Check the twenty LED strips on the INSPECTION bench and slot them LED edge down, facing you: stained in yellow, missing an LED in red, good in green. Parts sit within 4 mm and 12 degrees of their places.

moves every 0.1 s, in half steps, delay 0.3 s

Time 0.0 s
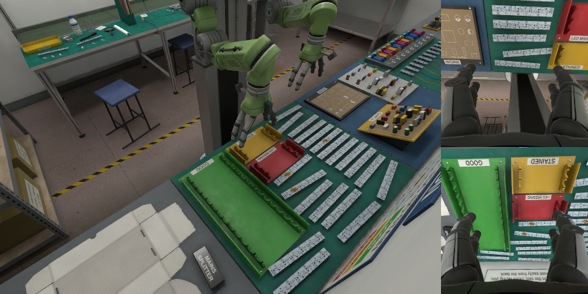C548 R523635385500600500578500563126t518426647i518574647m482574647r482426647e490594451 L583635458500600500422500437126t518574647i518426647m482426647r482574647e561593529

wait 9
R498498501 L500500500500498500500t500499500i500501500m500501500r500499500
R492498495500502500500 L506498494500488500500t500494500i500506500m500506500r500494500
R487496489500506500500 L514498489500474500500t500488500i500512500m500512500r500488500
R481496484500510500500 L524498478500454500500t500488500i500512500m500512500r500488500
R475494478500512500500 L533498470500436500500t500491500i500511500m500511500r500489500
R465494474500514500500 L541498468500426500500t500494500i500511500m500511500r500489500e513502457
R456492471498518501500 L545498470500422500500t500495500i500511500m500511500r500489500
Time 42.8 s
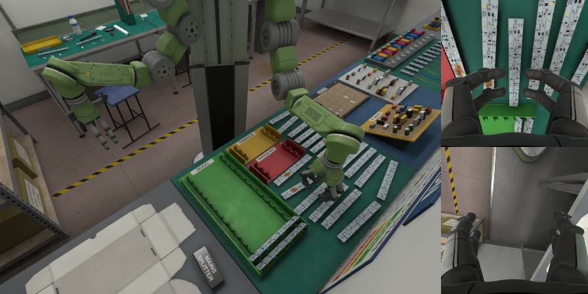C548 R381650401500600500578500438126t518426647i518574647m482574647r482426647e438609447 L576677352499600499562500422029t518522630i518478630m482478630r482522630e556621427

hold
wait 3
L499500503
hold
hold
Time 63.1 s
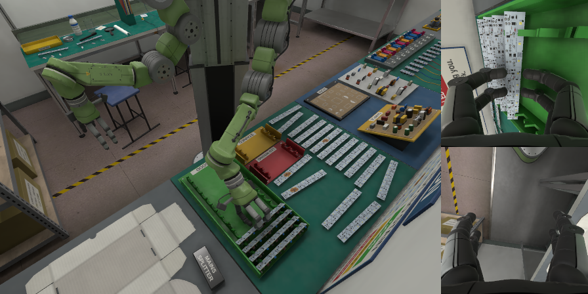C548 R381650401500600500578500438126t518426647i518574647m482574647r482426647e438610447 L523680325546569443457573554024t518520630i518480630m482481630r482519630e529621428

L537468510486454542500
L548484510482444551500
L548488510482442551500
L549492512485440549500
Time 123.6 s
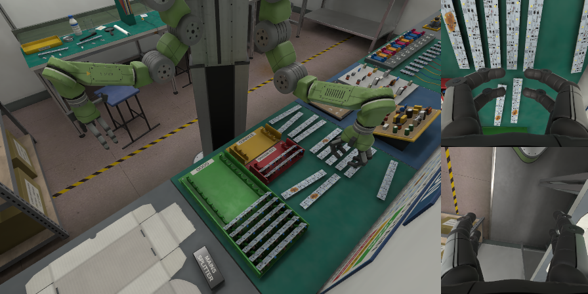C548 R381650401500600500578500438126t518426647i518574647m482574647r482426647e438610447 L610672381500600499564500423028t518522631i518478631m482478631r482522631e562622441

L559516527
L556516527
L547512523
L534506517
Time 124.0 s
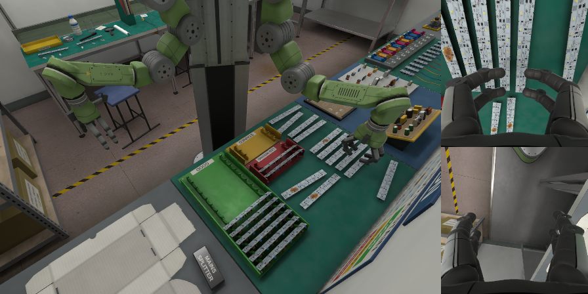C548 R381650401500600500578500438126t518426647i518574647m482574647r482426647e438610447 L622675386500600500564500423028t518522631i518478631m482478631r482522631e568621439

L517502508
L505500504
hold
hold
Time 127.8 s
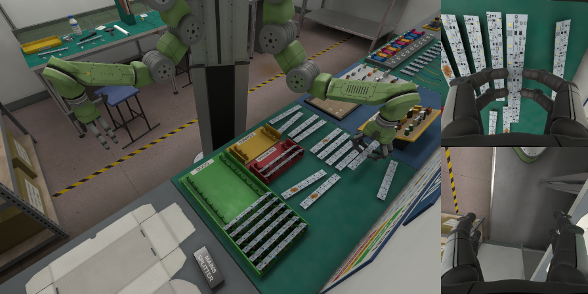C548 R381650401500600500578500438126t518426647i518574647m482574647r482426647e438610447 L630673389501600497563497422019t518518630i518483630m482483629r482517630e572620439

L396498460484500489500
L398500459483500487500
L398500459483502487500
L398500459483502487500
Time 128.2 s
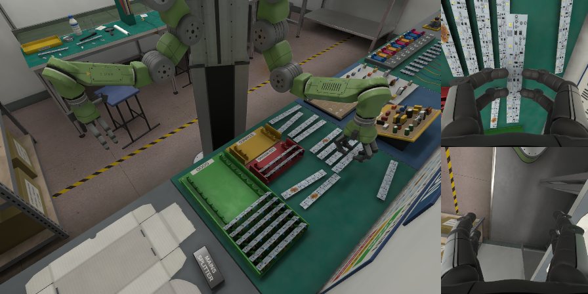C548 R381650401500600500578500438126t518426647i518574647m482574647r482426647e438610447 L611668381511599487562484424019t518518630i518483630m482483630r482517630e559624446

L396500460484500489500
L398500459482500490500
L398500459481500488500
L398502459483502487500
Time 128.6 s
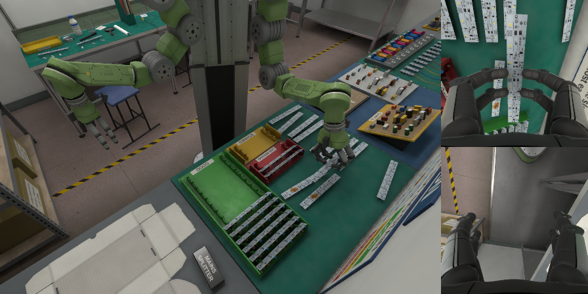C548 R381650401500600500578500438126t518426647i518574647m482574647r482426647e438610447 L590668372520595476560469426019t518518630i518483630m482483630r482517630e549628455

L399500461483502487500
L401500460484502489500
L399500458484500489500
L399502458484500489500
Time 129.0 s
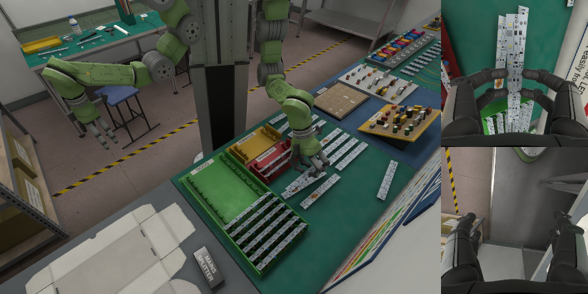C548 R381650401500600500578500438126t518426647i518574647m482574647r482426647e438610447 L568668363529589465556455430019t518518630i518483630m482483630r482517630e546629460

L398500457481502488500r500496499
L398500459483502487500
L398500459484500489500
L399504461484500489500i500504498
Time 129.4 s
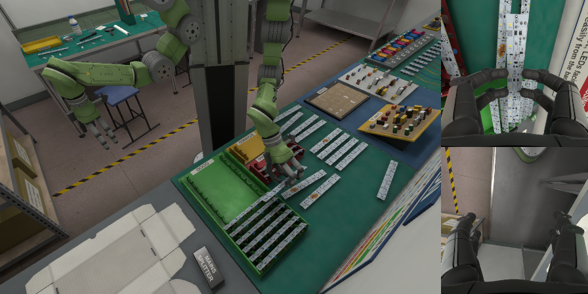C548 R381650401500600500578500438126t518426647i518574647m482574647r482426647e438610447 L550668355536583457552444436019t518518630i518483630m482483630r482517630e545630456

L403508461484502489500r500496498
L423522470488502491500
L448534480490502495500
L476538491
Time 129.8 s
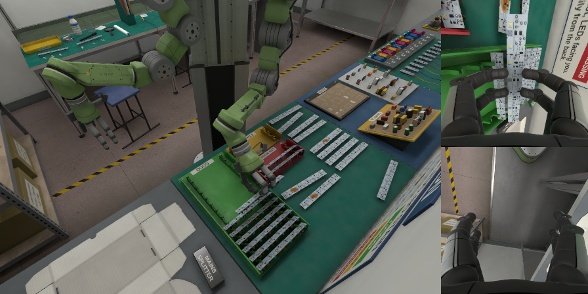C548 R381650401500600500578500438126t518426647i518574647m482574647r482426647e438610447 L526668345544572446545430444019t518518630i518483630m482483630r482517630e539629447

L495532499
L502518503
hold
L501500502
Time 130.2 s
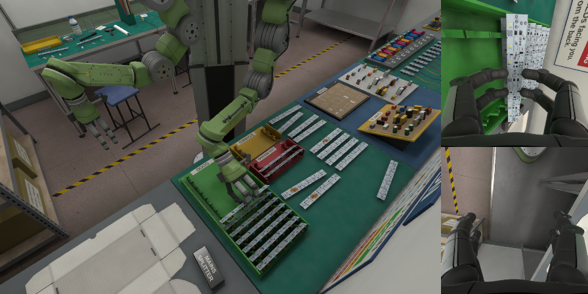C548 R381650401500600500578500438126t518426647i518574647m482574647r482426647e438610447 L516675341547566442541425448019t518518630i518483630m482483630r482517630e532628441

hold
Lm500503499
hold
hold
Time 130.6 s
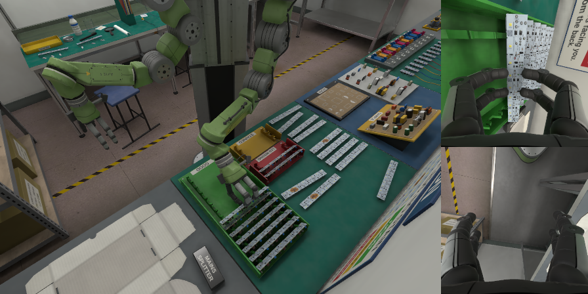C548 R381650401500600500578500438126t518426647i518574647m482574647r482426647e438610447 L516676341546567442542426448019t518518630i518483630m482483630r482517630e532628441

hold
L499504505499498498500
L495510510498498497500
L492514514
L494514513497500499500
L494514513
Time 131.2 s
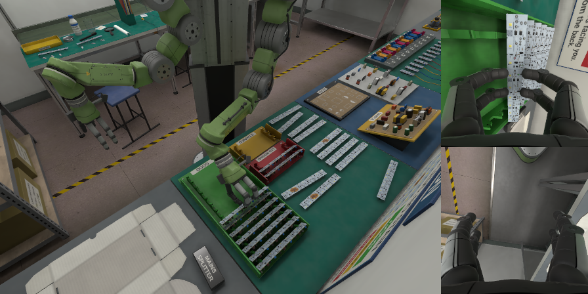C548 R381650401500600500578500438126t518426647i518574647m482574647r482426647e438610447 L516677342547566442541425448019t518518630i518483630m482483630r482517630e532628441

L495512510
L495508508t500498498
hold
hold
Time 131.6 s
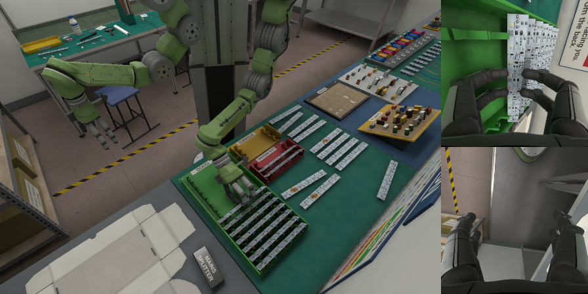C548 R381650401500600500578500438126t518426647i518574647m482574647r482426647e438610447 L514680344548565441541424449019t518518630i518483630m482483630r482517630e531628442

Lm500502500
hold
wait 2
Lt500499499i500501499m500501500r500497499
Lt500500501i500500499m500501500r500499500
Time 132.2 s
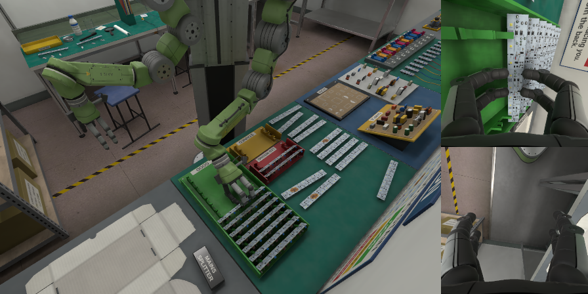C548 R381650401500600500578500438126t518426647i518574647m482574647r482426647e438610447 L514681344547565441541424450019t518519630i518484630m482484630r482518630e531628442

L499502503t500501500i500499500m500499500r500501500
L500500504t500502500i500498500m500498500r500502500
L496492509t500503500i500497501m500496500r500503500
L492478514t500503500i500496501m500496500
L492454517t500502500r500502500
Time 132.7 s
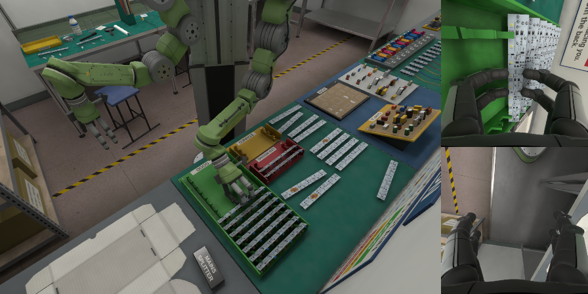C548 R381650401500600500578500438126t518426647i518574647m482574647r482426647e438610447 L514681344547565441541424450020t518520630i518484629m482484630r482519631e531628442

L501438521501500502500i500497500m500498500
L538444528510500508500i500498500m500498500
L577462537518498515500
L599478543522498517500t500499501
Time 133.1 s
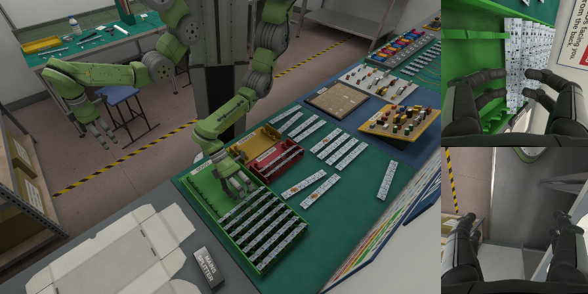C548 R381650401500600500578500438126t518426647i518574647m482574647r482426647e438610447 L512675347547565441541424449027t518522630i518480630m482480630r482521631e532629443

L603488542523500519500
L603494542523500519500
L603498545525500518500
L601498546524498516500
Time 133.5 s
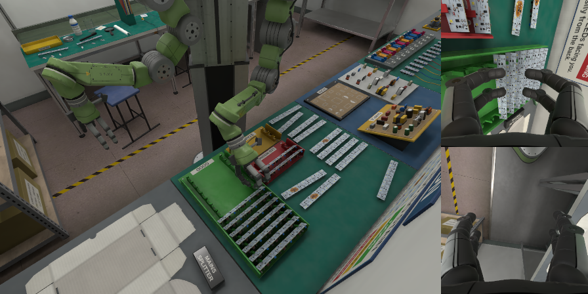C548 R381650401500600500578500438126t518426647i518574647m482574647r482426647e438610447 L527668355540577450548436440028t518522630i518479630m482478630r482522631e540629451

L602498543522498517500
L602498543522500517500
L603498545525500518500
L602498543525500518500
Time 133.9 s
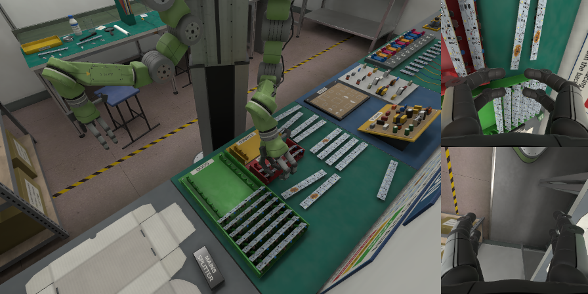C548 R381650401500600500578500438126t518426647i518574647m482574647r482426647e438610447 L545668362530588462555452432028t518522631i518479630m482478630r482522631e546629459

L603500542525500518500
L603500542524500516500
L602502543521498515500
L600506544519498512500
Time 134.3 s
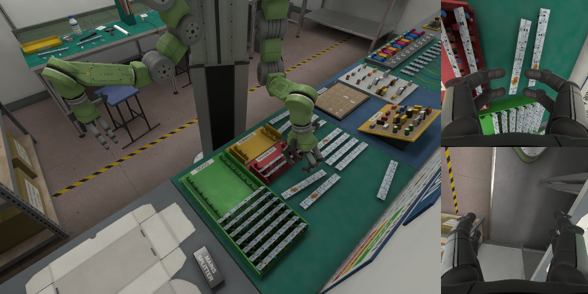C548 R381650401500600500578500438126t518426647i518574647m482574647r482426647e438610447 L566668372517596477560471425028t518522631i518479630m482478630r482522631e546628460

L597508544515500509500
L590510539511500507500
L584510538510500505500
L576512536508500502500
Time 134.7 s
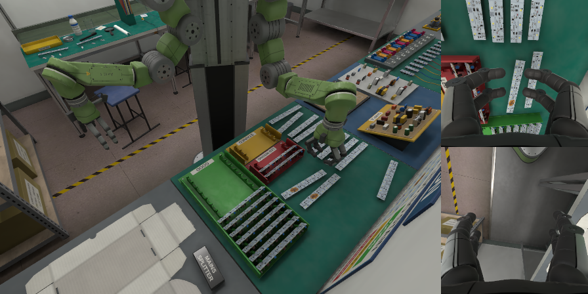C548 R381650401500600500578500438126t518426647i518574647m482574647r482426647e438610447 L587669380506599492562490422028t518522631i518479630m482478630r482522631e550625453

L569514533505500501500
L563514530
L560514529
L559514527
